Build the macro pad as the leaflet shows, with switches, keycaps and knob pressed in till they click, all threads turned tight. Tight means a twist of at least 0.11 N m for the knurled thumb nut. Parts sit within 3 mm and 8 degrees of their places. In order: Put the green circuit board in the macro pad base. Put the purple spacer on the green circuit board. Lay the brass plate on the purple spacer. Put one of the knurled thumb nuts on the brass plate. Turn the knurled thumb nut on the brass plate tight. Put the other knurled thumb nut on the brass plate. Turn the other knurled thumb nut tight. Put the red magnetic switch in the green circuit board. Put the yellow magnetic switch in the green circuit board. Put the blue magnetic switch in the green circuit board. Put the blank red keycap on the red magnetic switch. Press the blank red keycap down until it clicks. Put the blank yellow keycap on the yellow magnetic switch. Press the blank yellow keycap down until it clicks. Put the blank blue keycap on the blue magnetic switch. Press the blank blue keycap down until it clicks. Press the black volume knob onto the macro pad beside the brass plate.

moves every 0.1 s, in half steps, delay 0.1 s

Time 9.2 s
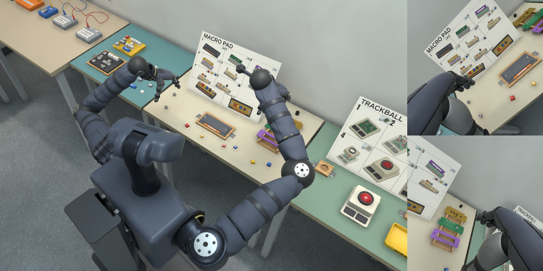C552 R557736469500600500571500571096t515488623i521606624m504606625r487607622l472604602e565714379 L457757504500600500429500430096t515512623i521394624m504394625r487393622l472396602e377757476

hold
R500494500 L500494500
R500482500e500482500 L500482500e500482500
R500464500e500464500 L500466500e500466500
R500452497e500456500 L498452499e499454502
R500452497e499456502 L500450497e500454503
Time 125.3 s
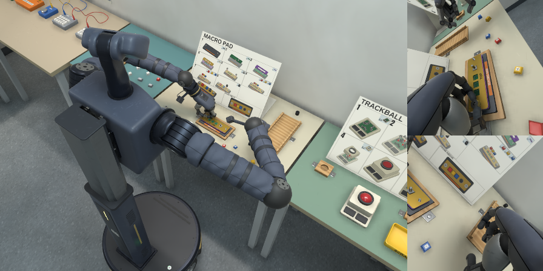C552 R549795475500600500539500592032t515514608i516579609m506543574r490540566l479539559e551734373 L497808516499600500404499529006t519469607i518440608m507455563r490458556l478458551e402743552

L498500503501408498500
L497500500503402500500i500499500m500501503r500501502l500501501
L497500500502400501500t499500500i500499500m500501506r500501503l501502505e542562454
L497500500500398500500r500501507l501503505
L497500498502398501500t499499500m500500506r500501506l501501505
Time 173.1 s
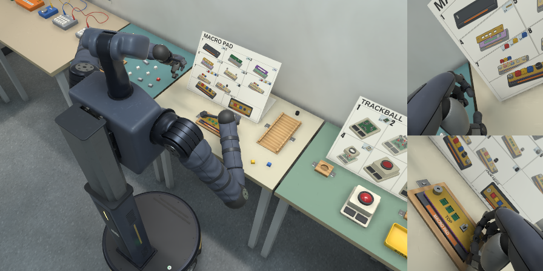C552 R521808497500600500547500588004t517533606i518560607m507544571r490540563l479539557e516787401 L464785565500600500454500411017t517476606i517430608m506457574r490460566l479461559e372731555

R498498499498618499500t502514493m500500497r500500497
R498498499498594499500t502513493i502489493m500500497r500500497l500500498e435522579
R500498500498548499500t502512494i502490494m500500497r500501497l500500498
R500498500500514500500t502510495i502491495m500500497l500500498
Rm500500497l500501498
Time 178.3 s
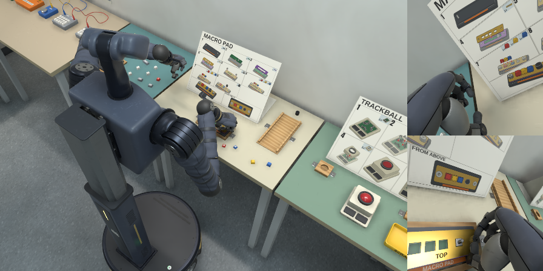C552 R521808496500600500595500531004t517533606i518560608m507544564r490541557l479541552e502793415 L464785565500600500454500411017t517476606i517430608m506457574r490460566l479461559e372732555

R502500501499474502500t500499500i500501500l500499501
R502500504499440502500t499498500i499502500r500499501e555482456
R502500504500406500500t499497500i499503500
R503500502500388500500
R502500501500384500500
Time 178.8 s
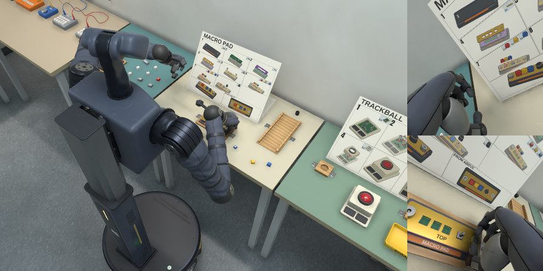C552 R521808497500600499565500576008t517530607i518562608m506544565r491540558l478540553e513789405 L464785565500600500454500411017t517476606i517430608m506457574r490460566l479461559e372732555

R500498503500384503500t500501500i500501500m500500502r500500502l501500502
R498500503500384503500
R499498504500386503500t501501500m500500505l500499504
R500498503502392504500t501500500m500500505r500500502
R502496501503428502500
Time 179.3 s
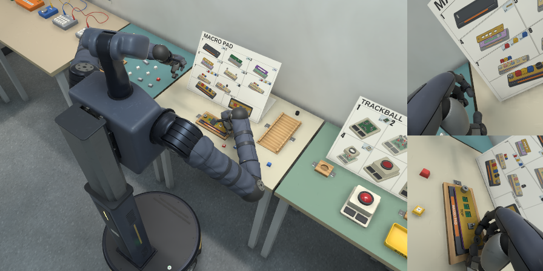C552 R521808498501600499464502593009t517530607i518564608m506544569r491540560l479539556e538771398 L464785565500600500454500411017t517476606i517430608m506457574r490460566l479461559e372732555

R502496501503470502500t500500499r500500502
R497498500m500500501r500500502l501500501
hold
Rr500500502
hold
R500500500500506500500t500505500i500495500m500500502r499500503l500500502
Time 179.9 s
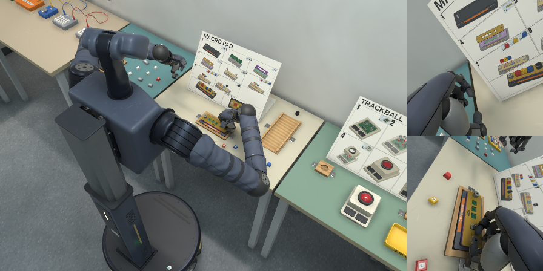C552 R521808498500600500444500583009t517530606i518564608m506544572r491540563l479539558e542767401 L464785565500600500454500411017t517476606i517430608m506457574r490460566l479461559e372732555

R500500500498516499500t500500501
R501500498498536499500t500501500i500499499e480518483
R501502498500570500500t501505497i501497497m500500499r500501499l500500499e450548473
R500502497500598500500t502512494i502491494m500500497r500500497l501500497e429564475
R500500497500612500500t503517492i503487492
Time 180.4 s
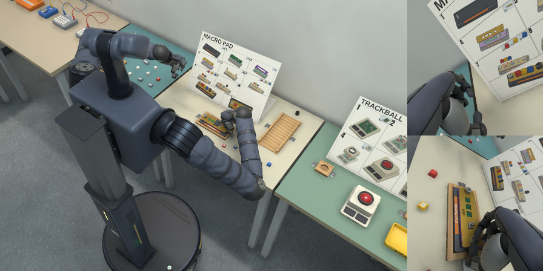C552 R521808498500600499471500596006t517531606i518561607m507544574r490540566l479539560e537772398 L464785565500600500454500411017t517476606i517430608m506457574r490460566l479461559e372732555

R498498499501616498500t502515493i502488493m500500497r500500497l501501497
R498498499500616497500t503516493i502486493m500500497r500500497
R498498499498616499500t503515493m500500497l500500498
R498500499498616499500t503514493i503487493m500500497r500500497l500500498
R497500500498602499500i502489493m500500497l500500498e424528580
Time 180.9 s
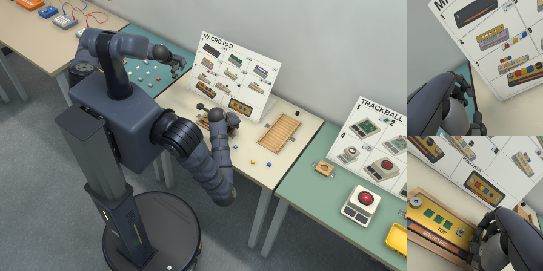C552 R521808497499600500570500571004t517533606i518559607m507544569r490540561l479540555e512790404 L464785565500600500454500411017t517476606i517430608m506457574r490460566l479461559e372732555

R497500500498558499500t502512494i501490494m500500497r500501497l500501498
Rt503511495i499491495m500500497l500501498
Rr500501498l500501498
Rt503510495i502491495m500501498r500501498
R500500503500496500500t501507497i501494497m500501499r500501499
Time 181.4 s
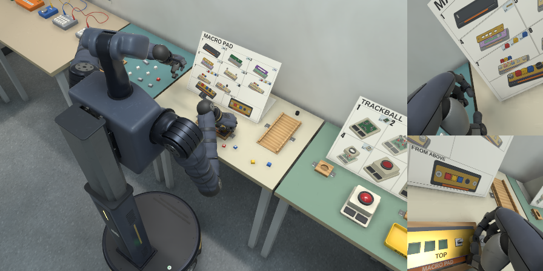C552 R521808496500600500595500531004t517533606i518560607m507544564r490541558l478541552e501793415 L464785565500600500454500411017t517476606i517430608m506457574r490460566l479461559e372732555

R500500503500486500500t500502499i500499499m500500501r500500501l500500501
R500500503500466500500t500499500i500501500
R502500504500428500500t500497501i500502500e563478445
R504500505499396502500t500497501i500502500
R503500502499386502500t500498500
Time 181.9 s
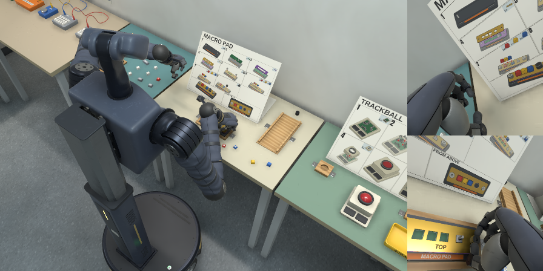C552 R521808497500600500582500557006t516532607i518561608m507544564r490541558l478541553e508791408 L464785565500600500454500411017t517476606i517430608m506457574r490460566l479461559e372732555

R500500503502384501500t500499499
R498498503502384501500
R499498502500386503500
R500498503500388503500t501501500i500501500m500499504r500500502l501499502
R500498503502400501500m500500506r500500504l501499504
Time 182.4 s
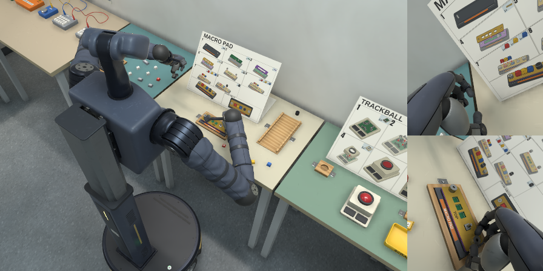C552 R521808497501600499488501599009t517529606i518563608m507544565r490541558l478541553e535774397 L464785565500600500454500411017t517476606i517430608m506457574r490460566l479461559e372732555

R500498503503440502500m500500506l500500503
R500498500r500500503l500500502
Rl500500501
hold
R500500500500502500500t500505500i500495500m500500503r500499503l501499503
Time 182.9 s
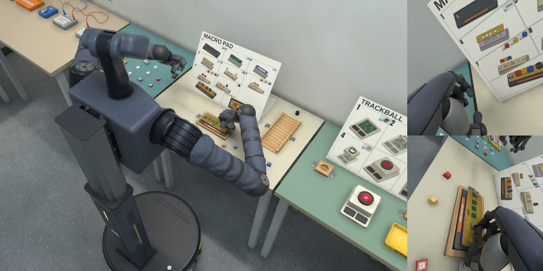C552 R521808498500600500444500583009t518530606i518564608m507544571r490541563l478540556e542767401 L464785565500600500454500411017t517476606i517430608m506457574r490460566l479461559e372732555

R500500500500512500500
R500500500500530500500t500500499i499500500e485514487
R500500500500564500500t501505497i501497497m500500499e455544477
R500502497498594499500t501511494i502491494m500500497r500500497l500500498e431562476
R500500497498610499500t502517492i503486492
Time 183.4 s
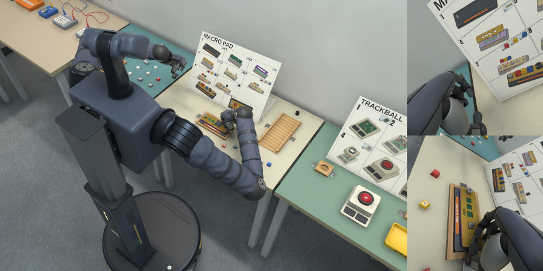C552 R521808498500600500476500597005t517532606i518560607m507543573r490540566l479539559e533775396 L464785565500600500454500411017t517476606i517430608m506457574r490460566l479461559e372732555

R498500499500616500500m500500497l501500497
R498500499501616498500t502516492i502486493m500500497r500500497l501501497
R497500498501616498500m500500497
R497500500498616499500t503515492i501487493m500500497r500500497l500500498
R498500499498608499500t503514493i502488494m500500497r500500497l500500498e416532587
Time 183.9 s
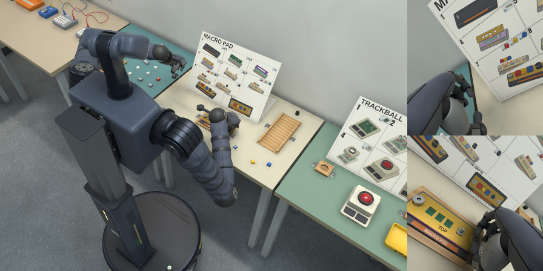C552 R521808497500600501567500575004t517533606i518560607m507544569r491540561l479540555e512789403 L464785565500600500454500411017t517476606i517430608m506457574r490460566l479461559e372732555

R497500500498568499500t503513493i502489494m500500497l500500498
R499500502498526499500t502512493m500500497r499501498l500501498
Rt502511494i502490495l500501498
Ri502491495m500501498r499501499
R500500503500496500500t501508496i501493496r500501499
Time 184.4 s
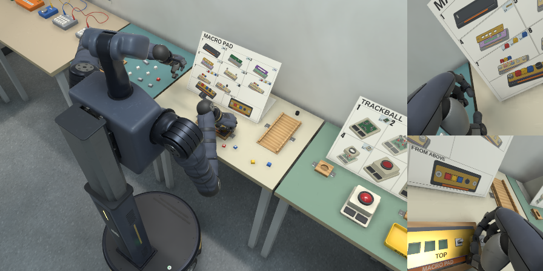C552 R521808496500600500595500531004t517533606i518560607m507544564r490540558l479541552e500794415 L464785565500600500454500411017t517476606i517430608m506457574r490460566l479461559e372732555

R500500503500488500500t500503499i500497499m500500501r501500500l500500501
R500500503500472500500t500499500i500501500r500499501
R502500504499436502500t500498500i500502500e558482451
R503500502499402502500t500497501i500503500
R503500502500388500500t500498500
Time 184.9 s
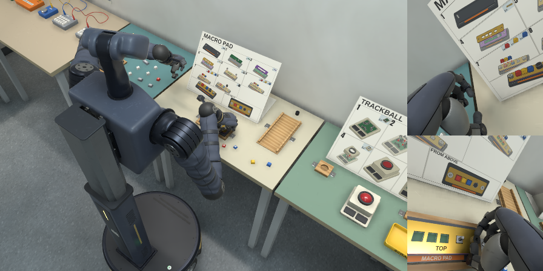C552 R521808497500600500584500554006t517532607i518561608m507544565r490540558l478541553e507792409 L464785565500600500454500411017t517476606i517430608m506457574r490460566l479461559e372732555

R502500501500384500500
R500500503500384503500t500500499
R499500504500384503500m500499503r500500502l501499502
R500498503502386501500
R500496503502394501500
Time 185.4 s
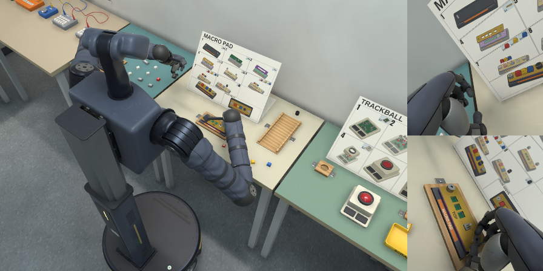C552 R521808498501600499492501600009t517530606i518563608m507544565r490540559l478540553e534775397 L464785565500600500454500411017t517476606i517430608m506457574r490460566l479461559e372732555

R500496503502432504500r500500501
R500498500
hold
R498500499500500500500t500501500
Rt500503500i500497500m499501507r500500506l500499505
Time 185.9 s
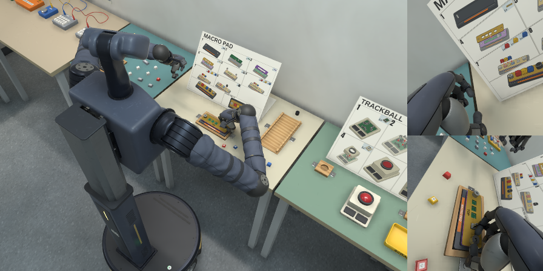C552 R521808498500600500444500583008t517530606i518563608m507543568r490540561l479540555e542768401 L464785565500600500454500411017t517476606i517430608m506457574r490460566l479461559e372732555

R500500500500510500500t500505500i500495500
R500500500500526500500t501502499i500498499m500501505r500501504
R501502498498558499500t501507497i501495497m500500499r500501499l500501499e475522477
R500502497498590499500t502513493i502490493m500500497r500500497l501500497
R498500499500608500500t502515492i502487492m500500497r500500497l501500497e435558484
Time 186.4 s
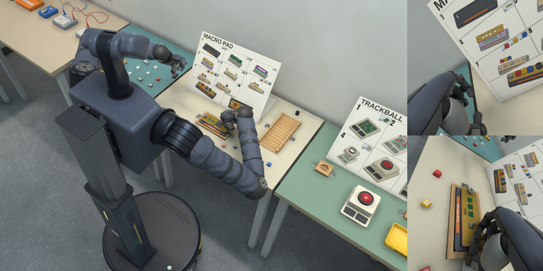C552 R521808498500600499464501593005t517532606i518560607m506544573r490540566l479539559e539770398 L464785565500600500454500411017t517476606i517430608m506457574r490460566l479461559e372732555

R498498499501614498500t502514493i502488493m500500497r500500497l501501497
R498498499501616498500t503515493i503487493m500500497r500500497l501500497
R498498499501616498500t502514493m500500497r500500497l500500498
R498498499500616500500i502487493m500500497r500500497l500500498
R497500500500614500500t502513493i499488493m500500497r500501497l500500498
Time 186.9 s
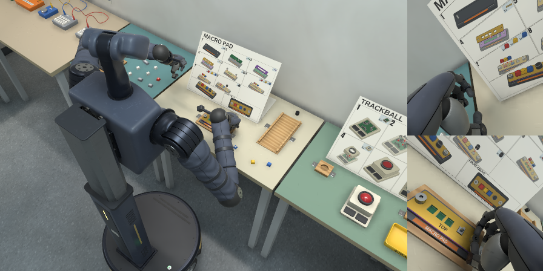C552 R521808496500600500563500577003t517534606i521560607m506544568r490540561l479539554e517787402 L464785565500600500454500411017t517476606i517430608m506457574r490460566l479461559e372732555

R497498500498578499500t503512494i500489494m500500497l500501498
R499498502498532499500t502512494i502490495m500500497r500501498
Rt502511495m500501498l500501499
Rt502510495i502491495m500501498r499501499l500501499
Rt502509496i502492496
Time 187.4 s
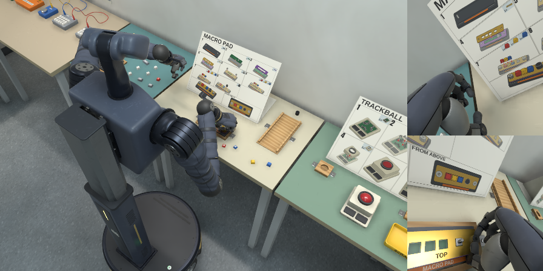C552 R521808496500600501595500531004t517534606i518560608m506544564r491541557l479540552e502793415 L464785565500600500454500411017t517476606i517430608m506457574r490460566l479461559e372732555

R502500501498490499500t501504498i501497498m500499500r500501500
R502500501500476500500t500499500i499500500m500499501r501499500l500499501
R502500504499444502500t500498500i499502500
R502500504499408502500t500497501i499503500e583466432
R503500502500388500500t500498500
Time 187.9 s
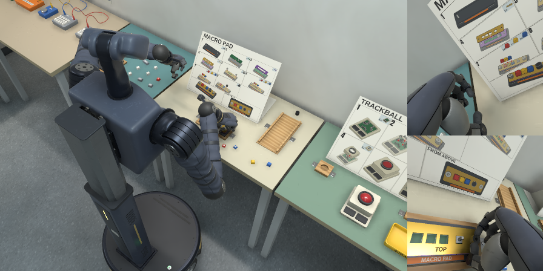C552 R521808497500600500586500551006t517532607i518561608m506544564r491541557l478540552e507792410 L464785565500600500454500411017t517476606i517430608m506457574r490460566l479461559e372732555

R503500502502384501500
R500500503500384503500t500500499
R498498503500384503500
R498498503502386501500
R500498503502392501500m500500501r500500501e556450529
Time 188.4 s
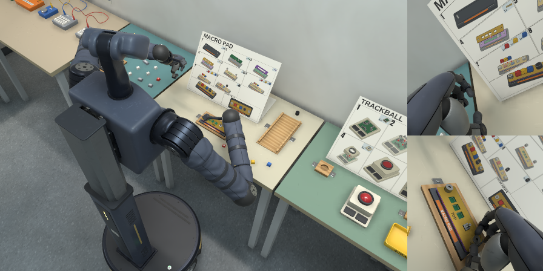C552 R521808498501600499485501599009t517530606i518563608m506544564r491541557l478540552e538771397 L464785565500600500454500411017t517476606i517430608m506457574r490460566l479461559e372731555

R502498501502424504500
R502498501502466504500
hold
hold
R500500500500512500500t500501500i500499500m500500506r499500505l501499504
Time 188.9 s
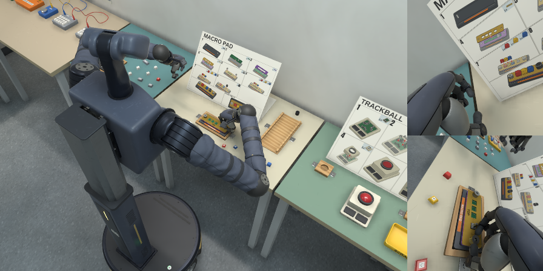C552 R521808498500600500444500583009t517530606i518563608m506544565r491541558l478540552e542767401 L464785565500600500454500411017t517476606i517430608m506457574r490460566l479461559e372732555

R500500500498530499500t501505500i501495500m500500510r499500508l501499507
R498500499498562499500e462536474
R500502497500592500500t500502499i500499499e435560474
R498502496500608500500t502508496i501494496m500500499r500500499l500500499
R497500498501614498500t502514493i502489493m500500497r500500497l500500497
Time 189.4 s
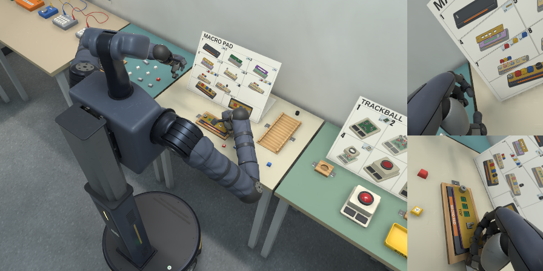C552 R521808497500600500484500599005t517532606i518560608m506543574r490540566l479539559e534774397 L464785565500600500454500411017t517476606i517430608m506457574r490460566l479461559e372732555

R498498499501616498500t503515493i503487493
R498498499498618499500t503515493i503486493m500500497r500500497l501501497
R497500500498618499500m500500497r500500497
R494500501498610499500t503514493i498487493m500500497l501501498e407536586
R493498502498572499500t505513493i494490493m500500497r500500497l500500498
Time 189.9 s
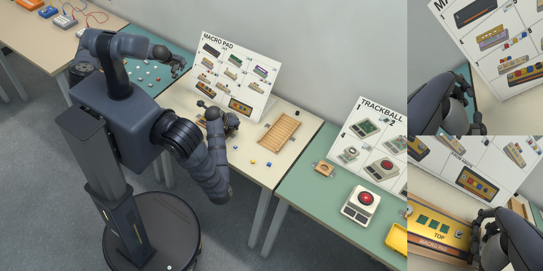C552 R522808496499600500580500559003t515533606i526558607m506544570r490540561l479540555e508791407 L464785565500600500454500411017t517476606i517430608m506457574r490460566l479461559e372732555

R498500503498528499500t506511494i495490494m500500497l500500498e485502527
R500500500t506509495i499492495m500500497r500501497l500500498
Rm500500497l500501498
R499500502500498500500t502507496i501494496
R499500504500490500500t499503499i500498499m500500501r500500501l500500501
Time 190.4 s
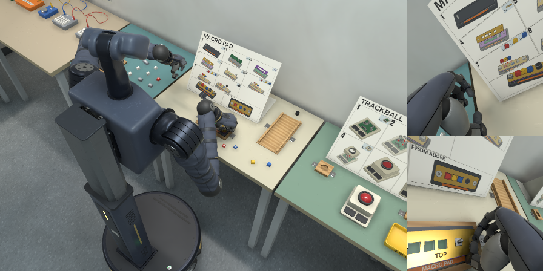C552 R521808496500600500595500531004t519533606i518560608m506544565r490541557l479540552e502793415 L464785565500600500454500411017t517476606i517430608m506457574r490460566l479461559e372731555

R500500503500474500500t498499500i500501500r500499501
R502500504500438500500t499498500i500502500r500499501
R503500502500404500500t500496501i500503500
R503500502500388500500t500498500e603450427
R502500501499384502500
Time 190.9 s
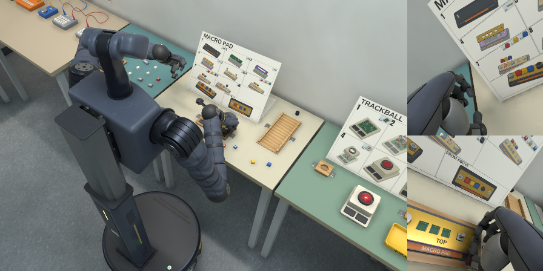C552 R521808497500600500573500569007t517531607i518562608m506544566r490540558l478540553e512790405 L464785565500600500454500411017t517476606i517430608m506457574r490460566l479461559e372731555

R500498503499384502500
R500498503500386503500m500500504r500500502l501499502
R500498503502388504500m500500505l501498503
R500498503502392504500
R500498503503426502500m500500502r500500502l500500502
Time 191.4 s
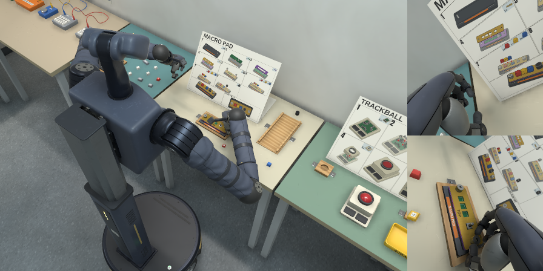C552 R521808498501600499474501596009t517530606i518564608m506543569r490540560l479539555e538771398 L464785565500600500454500411017t517476606i517430608m506457574r490460566l479461559e372732555

R499498502502470501500m500500501
R498498499r500500502
Rr500500502l500500501
hold
hold
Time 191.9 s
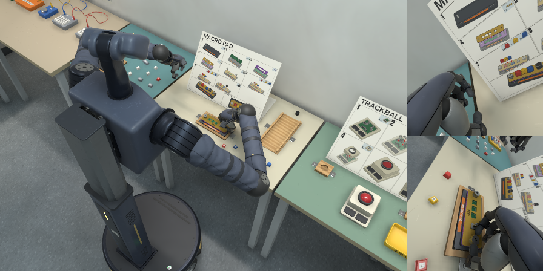C552 R521808498500600500444500583009t517530606i518564608m506543571r490540563l479539557e542767401 L464785565500600500454500411017t517476606i517430608m506457574r490460566l479461559e372732555

R500500500500512500500t500505500i500495500m500500503r500500503l500500503
R500500500500528500500e486512485
R498500499500562500500t501501500i500500499e455542474
R498502499500592500500t501504497i501497497m500500499r500500499l500500499e431562472
R500502497500608500500t502511494i502492495m500500497r500500497l501500497
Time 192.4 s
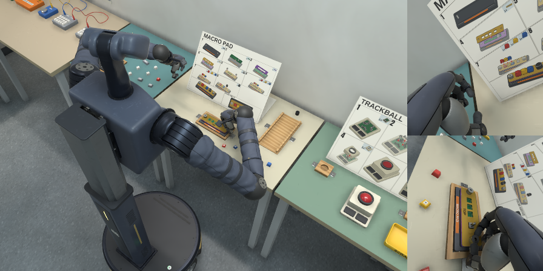C552 R521808498500600499466500594006t517531607i518561608m506543574r491540566l478539560e538771398 L464785565500600500454500411017t517476606i517430608m506457574r490460566l479461559e372731555

R500498497500614497500t502516491i502486492
R498498499500618497500m500500497r500500497l501501497
R498498499501618498500t502516492i503485493m500500497r500500497
R498498499501616498500i503486493m500500497l501500498
R498498499498612499500t502515492i503487493m500500497r499500497l500500498e412534586
